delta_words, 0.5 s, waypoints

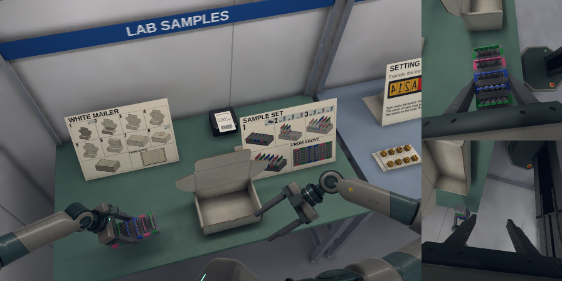R 160 1055 412, -77 55 -32, 39 1 -92, 80. L -303 1178 445, 44 88 17, 35 0 -94, 79. Base. Camera 1292, -1 81 58, 100 2 0

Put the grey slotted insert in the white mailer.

R right 1 L right 195 up 31 away 47 cw 4 close 19 B500500500
